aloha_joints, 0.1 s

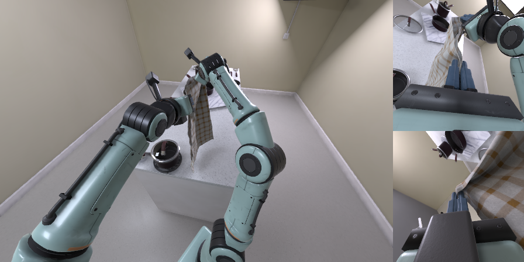R joints -25 -3 -38 62 -45 47 146, 412 -549 1390, 69 -60 -41, 9 63 -77, 2. L joints -46 33 33 62 -35 37 -148, 295 -340 1380, 35 -87 -34, -79 -47 40, 7. Torso joints 332. Camera 10 -62 1623, 48 -54 -69, -75 -67 0
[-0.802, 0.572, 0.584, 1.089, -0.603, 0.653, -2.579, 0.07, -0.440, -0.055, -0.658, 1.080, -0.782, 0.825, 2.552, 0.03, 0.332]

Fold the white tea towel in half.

[-0.798, 0.565, 0.576, 1.109, -0.608, 0.637, -2.566, 0.06, -0.444, -0.014, -0.662, 1.066, -0.728, 0.810, 2.459, 0.00, 0.332]
